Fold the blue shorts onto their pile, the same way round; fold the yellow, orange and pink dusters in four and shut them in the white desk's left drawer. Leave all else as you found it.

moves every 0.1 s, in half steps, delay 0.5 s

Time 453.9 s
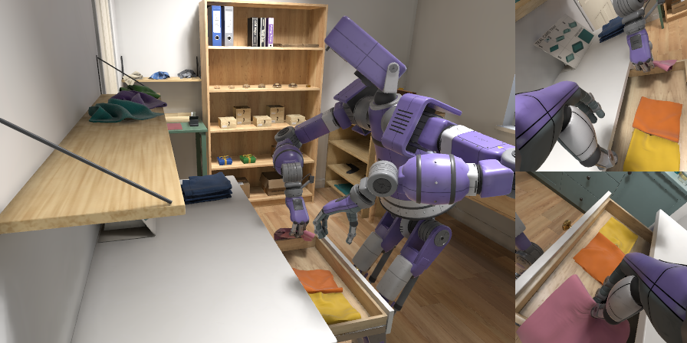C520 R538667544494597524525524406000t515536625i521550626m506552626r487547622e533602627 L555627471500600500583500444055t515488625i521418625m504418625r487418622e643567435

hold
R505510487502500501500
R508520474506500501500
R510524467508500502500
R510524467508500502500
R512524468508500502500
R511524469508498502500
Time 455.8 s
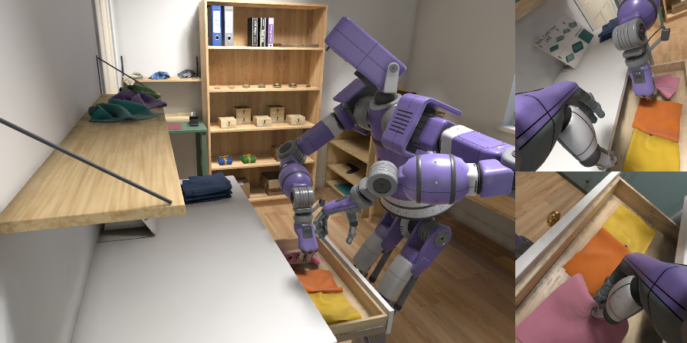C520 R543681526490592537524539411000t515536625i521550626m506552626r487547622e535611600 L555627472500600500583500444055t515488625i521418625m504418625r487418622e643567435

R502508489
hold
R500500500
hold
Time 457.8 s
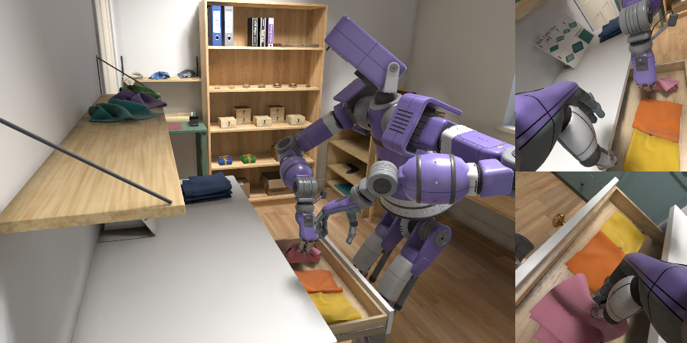C520 R542673533483595527523530407000t515536625i521550626m506552626r487547622e533607616 L555627472500600500583500444055t515488625i521418625m504418625r487418622e643567435

R496468528490498506500
R498468524490498506500
R498468520491498504500
R499466518491498504500
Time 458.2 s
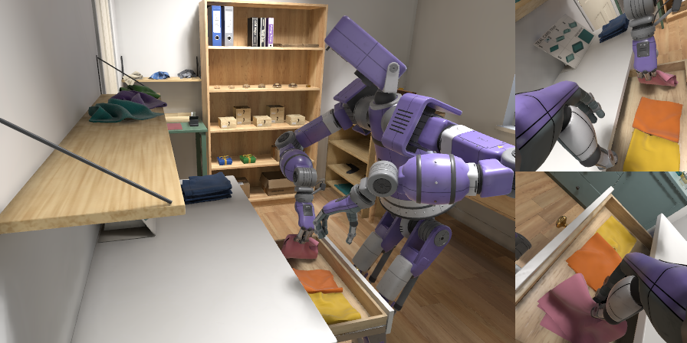C520 R541667538480596520522525406000t515536625i521550626m506552626r487547622e533605623 L555627472500600500583500444055t515488625i521418625m504418625r487418622e643567435

R497466517490498506500
R497466517490498506500
R499468518491500504500
R498480511494500503500
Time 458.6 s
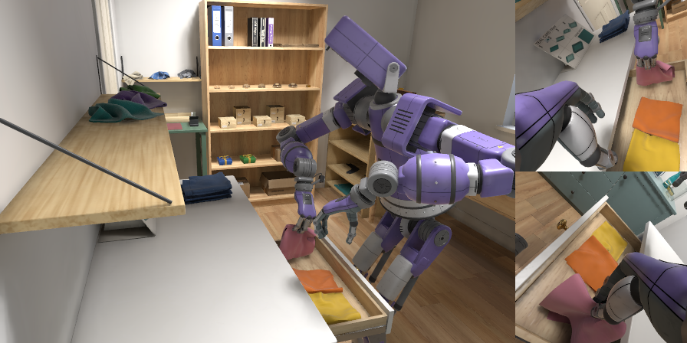C520 R540660544475596512523517404000t515536625i521550626m506552626r487547622e535601635 L555627472500600500583500444055t515488625i521418625m504418625r487418622e643567435

hold
R500500500
hold
hold
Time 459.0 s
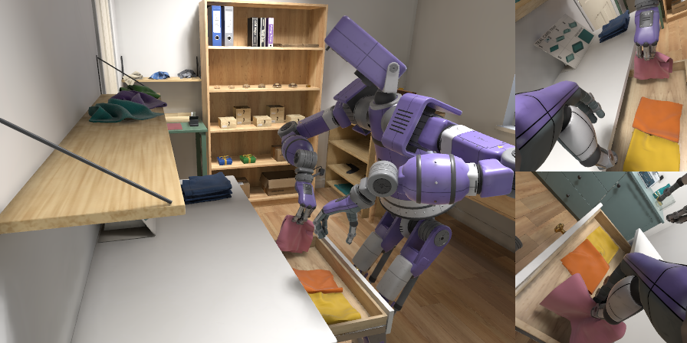C520 R540654547472596505524512404000t515536625i521550626m506552626r487547622e537598640 L555627472500600500583500444055t515488625i521418625m504418625r487418622e643567435

hold
hold
hold
hold
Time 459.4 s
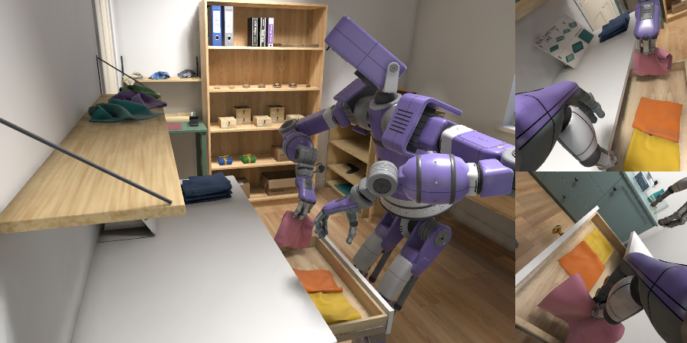C520 R539651548471596502524510403000t515536625i521550626m506552626r487547622e538596643 L555627472500600500583500444055t515488625i521418625m504418625r487418622e643567435

hold
hold
hold
hold
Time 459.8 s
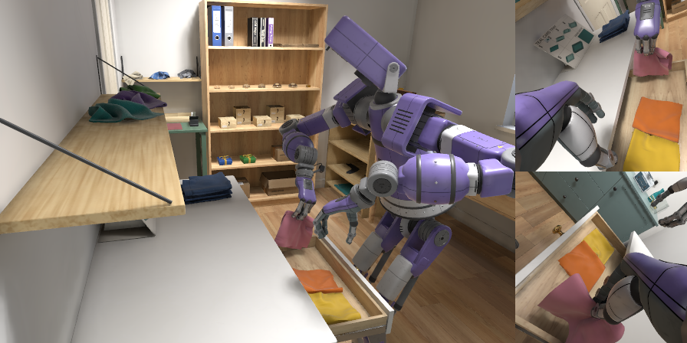C520 R540651548471596503523510403000t515536625i521550626m506552626r487547622e538596643 L555627472500600500583500444055t515488625i521418625m504418625r487418622e643567435

R503510506502500501500e499496502
R508522514503500499500
R509526517504500500500
R509526517
R500522507
R493516496502500501500
R490512490
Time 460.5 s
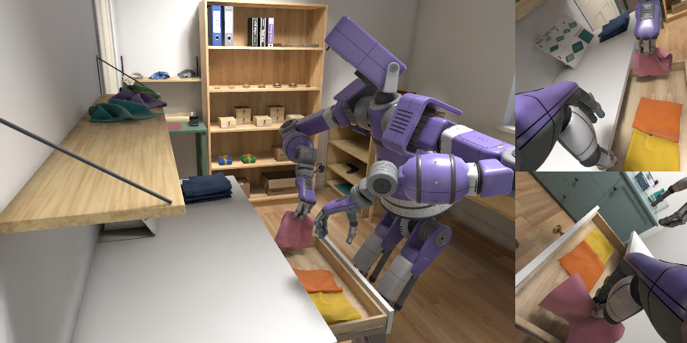C520 R540652549471596503523511403000t515536625i521550626m506552626r487547622e538596643 L555627472500600500583500444055t515488625i521418625m504418625r487418622e643567435

R488512489502502501500
R488514489
R491514488
R489512487503500499500
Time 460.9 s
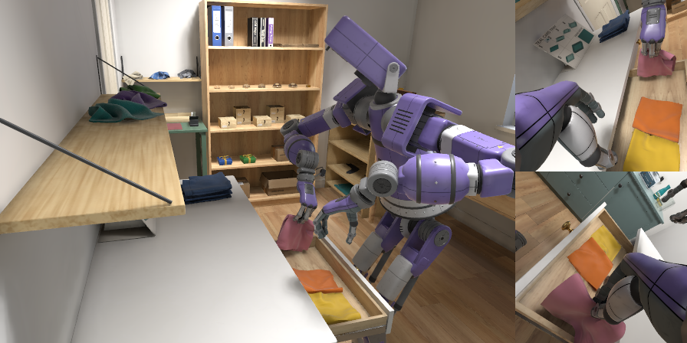C520 R541657551471595505523512404000t515536625i521550626m506552626r487547622e540597645 L555627472500600500583500444055t515488625i521418625m504418625r487418622e643567435

R488510484504500498500
R487510483504500498500
R488510484504500498500
R488510484504500498500
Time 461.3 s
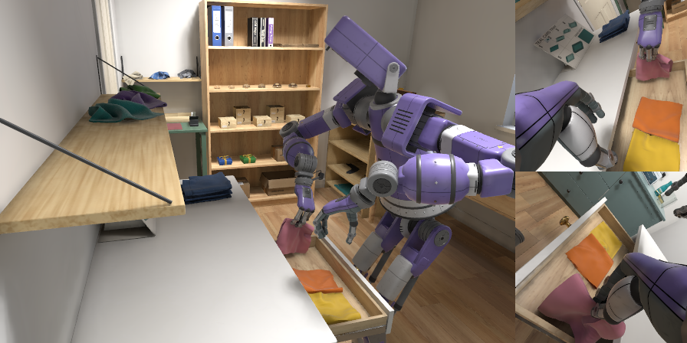C520 R539660549470595506522513403000t515536625i521550626m506552626r487547622e539599642 L555627472500600500583500444055t515488625i521418625m504418625r487418622e643567435

R488508484504500498500
R493506489
R498502496
hold
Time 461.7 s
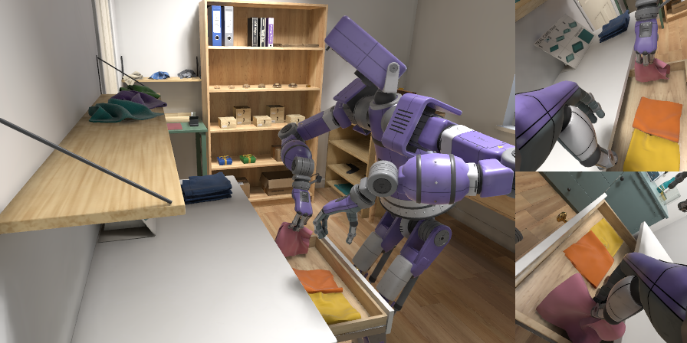C520 R536662546471595509523515404000t515536625i521550626m506552626r487547622e536600637 L555627472500600500583500444055t515488625i521418625m504418625r487418622e643567435

hold
hold
hold
R503506490504500498500
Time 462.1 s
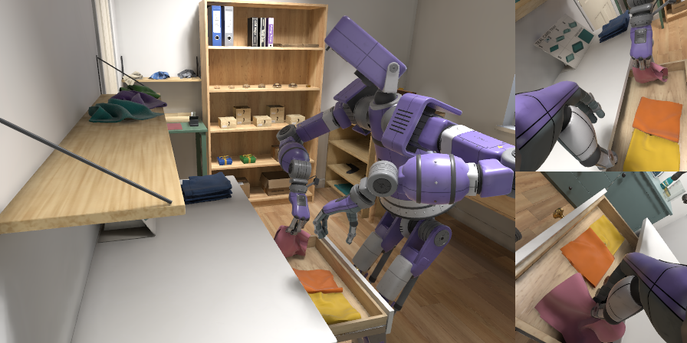C520 R534664543473596511523517404000t515536625i521550626m506552626r487547622e535601634 L555627471500600500583500444055t515488625i521418625m504418625r487418622e643567435

R506510482508500493500
R509512477510500490500
R509512477509500489500
R508512479509500489500
R509512477510500490500
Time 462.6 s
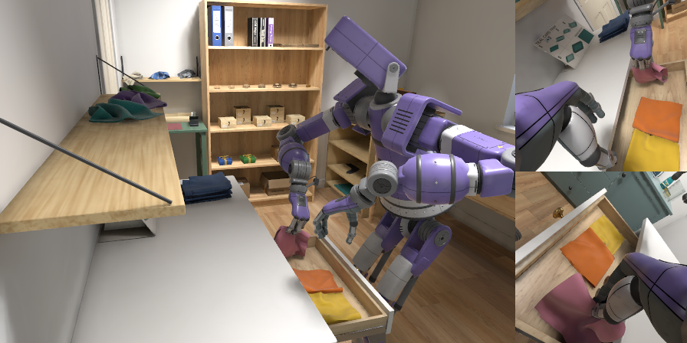C520 R534664543473596511523517404000t515536625i521550626m506552626r487547622e535601634 L555627472500600500583500444055t515488625i521418625m504418625r487418622e643567435

R510514475509498492500
R511518474508498493500
R510522475508498493500
R511522476509500492500
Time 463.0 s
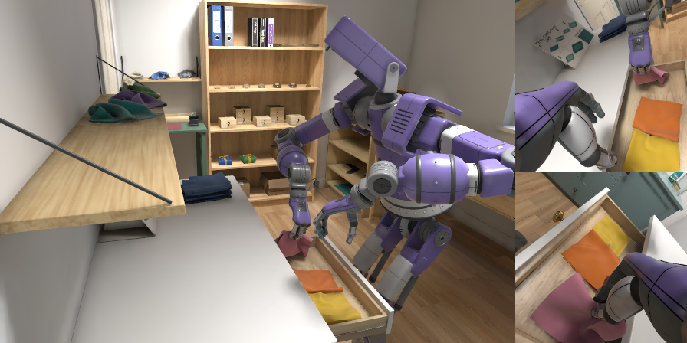C520 R536667539481596518524522406000t515536625i521550626m506552626r487547622e533603625 L555627472500600500583500444055t515488625i521418625m504418625r487418622e643567435

R512522475509500492500
R511520476508498493500
R506512485
hold
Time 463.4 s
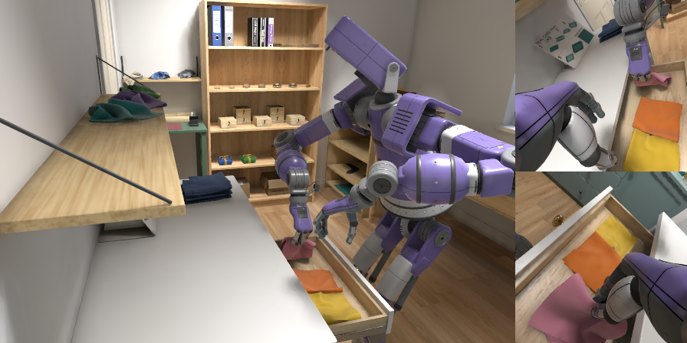C520 R538670534485596523526526407000t515536625i521550626m506552626r487547622e531604619 L555627472500600500583500444055t515488625i521418625m504418625r487418622e643567435

R500500500
hold
hold
R501510491503500499500
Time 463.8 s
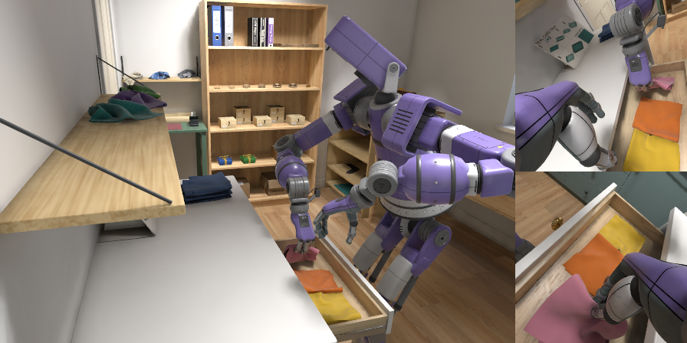C520 R541674530490595529529531409000t515536625i521550626m506552626r487547622e531607610 L555627472500600500583500444055t515488625i521418625m504418625r487418622e643567435

R503518483504498500500
R506522478506496501500
R504520477506496501500
R504520477506496501500
R506522478506498501500
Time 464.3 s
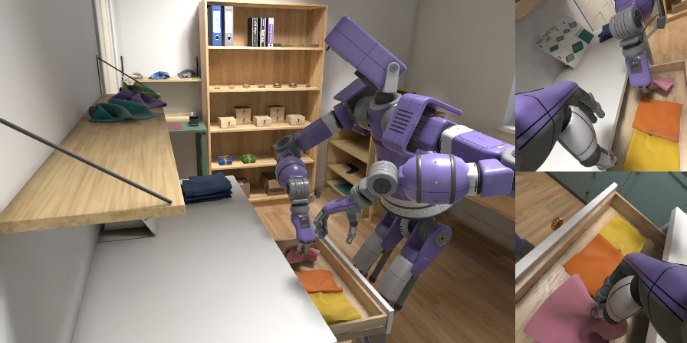C520 R541674529490595529529531409000t515536625i521550626m506552626r487547622e532607609 L555627472500600500583500444055t515488625i521418625m504418625r487418622e643567435

R505520480505498503500e504502465
R504516481505496503500
R503514483505496503500
R505514484
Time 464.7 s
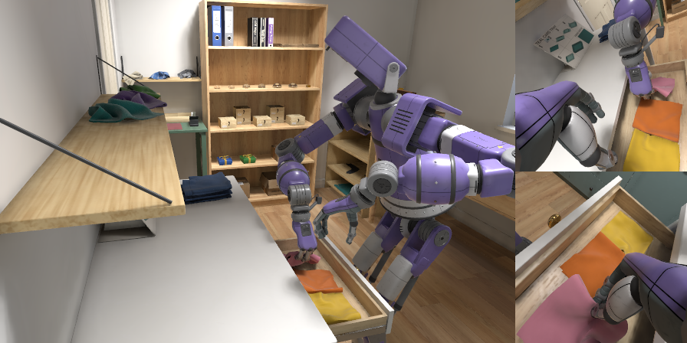C520 R541679525489594533531535412000t515536625i521550626m506552626r487547622e532608603 L555627472500600500583500444055t515488625i521418625m504418625r487418622e643567435

R503514483503496502500
R503514483503496502500
hold
hold
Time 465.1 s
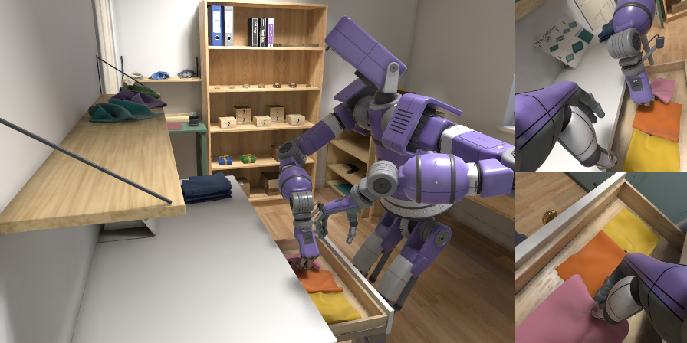C520 R542683521486592537532540414000t515536625i521550626m506552626r487547622e534609594 L555627472500600500583500444055t515488625i521418625m504418625r487418622e643567435

R500500500
hold
R500500500
R498490511498500499500
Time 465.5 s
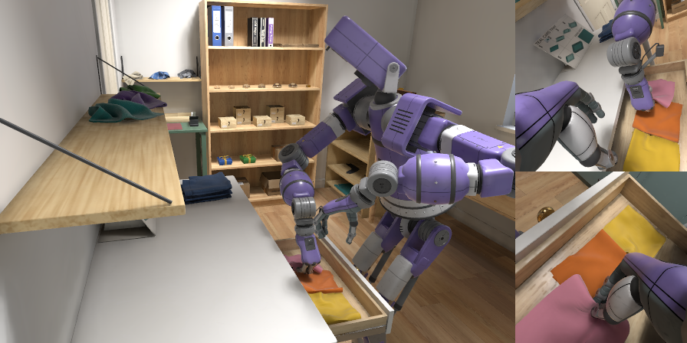C520 R543685518485591539534542416000t515536625i521550626m506552626r487547622e535610590 L555627472500600500583500444055t515488625i521418625m504418625r487418622e643567435

R496478523495502497500
R493472533492502498500
R493470533490502497500
R493468533490502497500
R493464533491504495500
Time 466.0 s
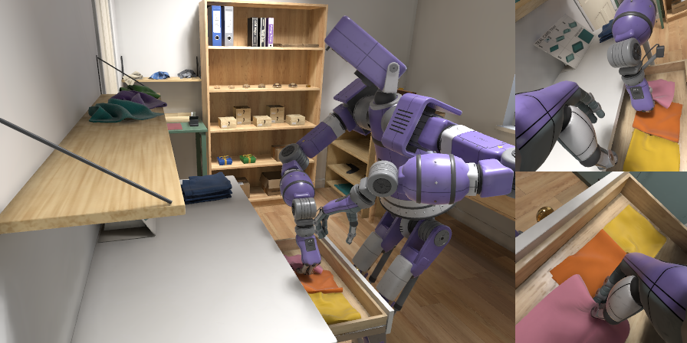C520 R543685518485591539533542416000t515536625i521550626m506552626r487547622e535610589 L555627472500600500583500444055t515488625i521418625m504418625r487418622e643567435

R492462534491504495500
R492462534493504496500
R492462534492502498500
R493464535490502497500
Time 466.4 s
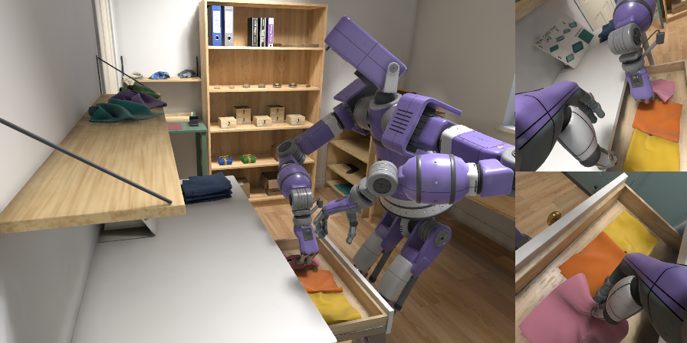C520 R542680524487593534533536413000t515536625i521550626m506552626r487547622e533609598 L555627472500600500583500444055t515488625i521418625m504418625r487418622e643567435

R492462537491504495500
R492456534491504495500e495472553
R493454533492502498500
R492452534492502498500
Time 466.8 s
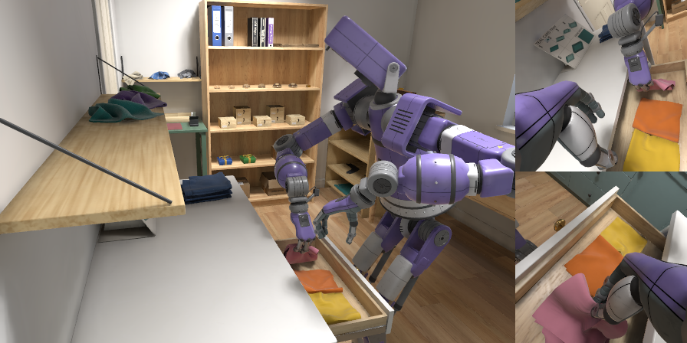C520 R540671532490596527531529410000t515536625i521550626m506552626r487547622e531605612 L555627472500600500583500444055t515488625i521418625m504418625r487418622e643567435

R493454535491504495500
R492454534491504495500
R492458534492502498500
R492462534494502499500
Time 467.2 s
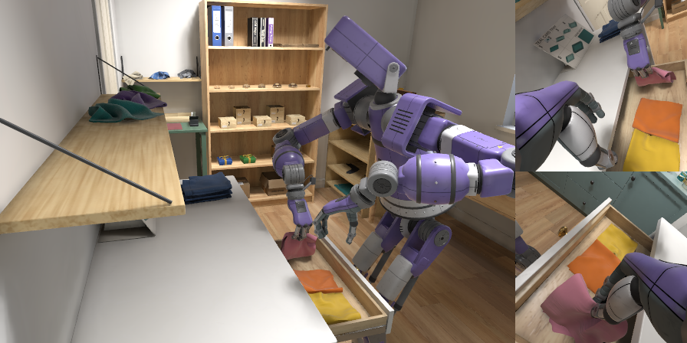C520 R539662539493598521530522407000t515536625i521550626m506552626r487547622e530600623 L555627472500600500583500444055t515488625i521418625m504418625r487418622e643567435

R492464534497502498500
R492464534497502498500
R492462534497502498500
R492464534497502498500
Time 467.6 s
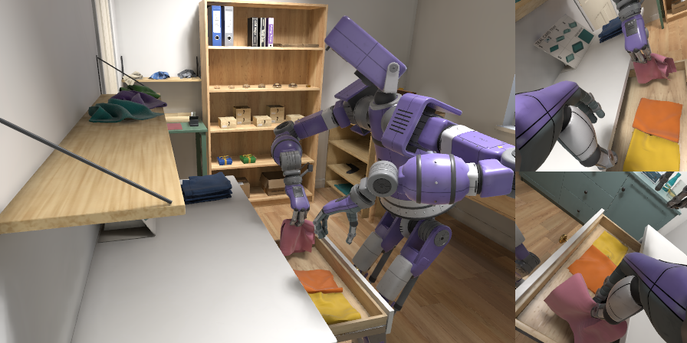C520 R537653546495599515529515405000t515536625i521550626m506552626r487547622e532595634 L555627472500600500583500444055t515488625i521418625m504418625r487418622e643567435

R491476536497500498500
R489490540
R488498544
R487500546
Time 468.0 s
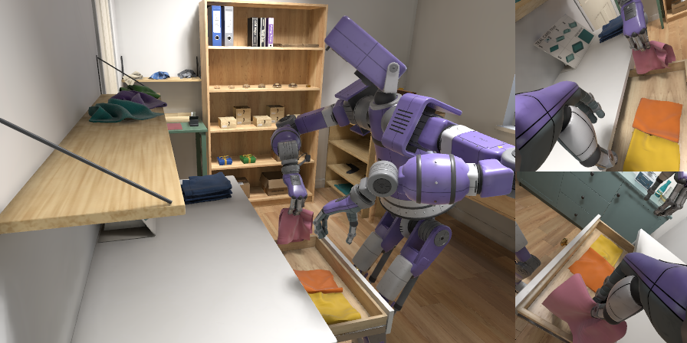C520 R536645552496599512527512405000t515536625i521550626m506552626r487547622e534590643 L555627472500600500583500444055t515488625i521418625m504418625r487418622e643567435

R487500543
R487500543
R492500530
hold
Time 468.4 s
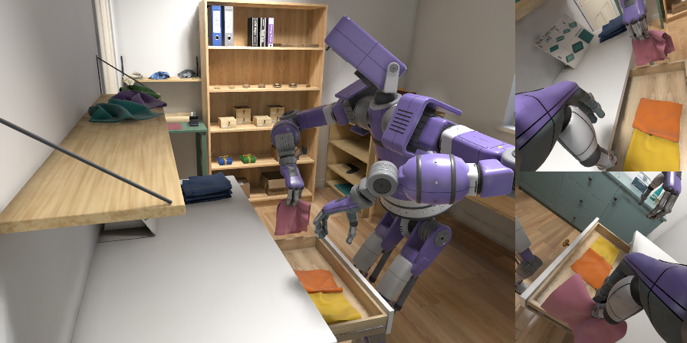C520 R534642561497599510527510404000t515536625i521550626m506552626r487547622e538586651 L555627472500600500583500444055t515488625i521418625m504418625r487418622e643567435

hold
hold
hold
hold
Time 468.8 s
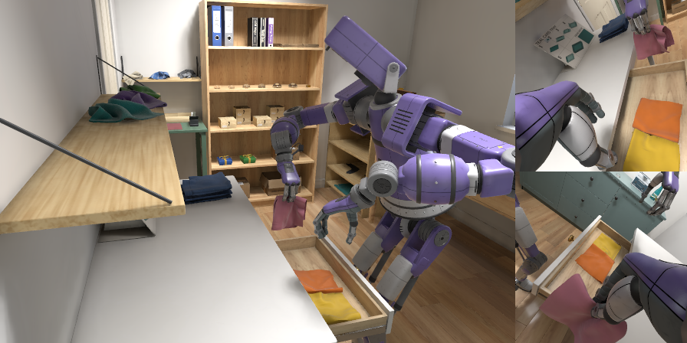C520 R532642568497599510527510404000t515536625i521550626m506552626r487547622e542584656 L555627472500600500583500444055t515488625i521418625m504418625r487418622e643567435

hold
hold
hold
hold
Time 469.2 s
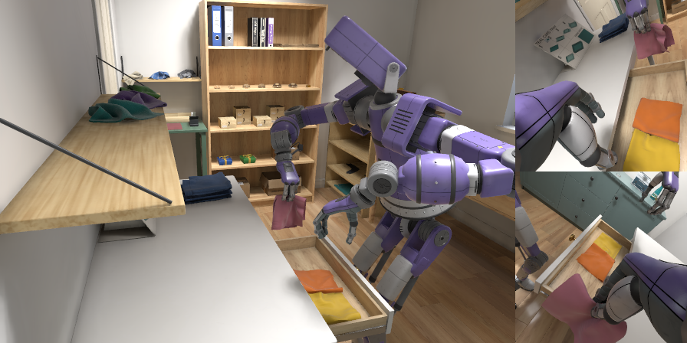C520 R531642569497599510527510404000t515536625i521550626m506552626r487547622e543583657 L555627472500600500583500444055t515488625i521418625m504418625r487418622e643567435

hold
hold
hold
hold
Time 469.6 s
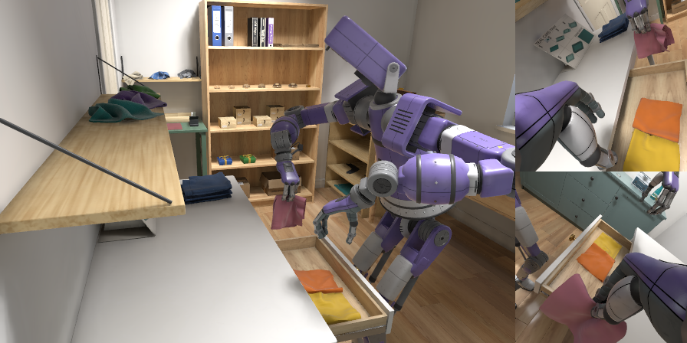C520 R531642569497599510527511404000t515536625i521550626m506552626r487547622e543583657 L555627472500600500583500444055t515488625i521418625m504418625r487418622e643567435

hold
hold
hold
hold
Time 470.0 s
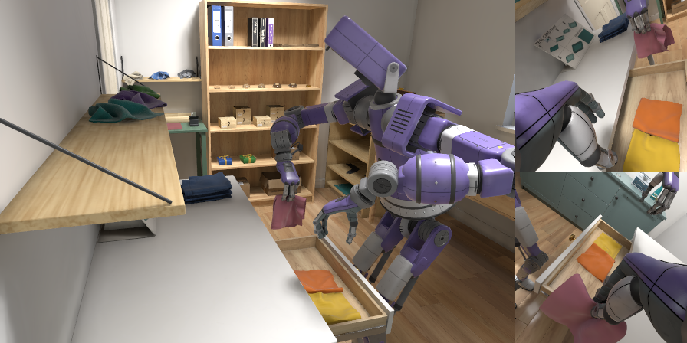C520 R531642569497599510527510404000t515536625i521550626m506552626r487547622e543583657 L555627472500600500583500444055t515488625i521418625m504418625r487418622e643567435

hold
hold
hold
R491496527
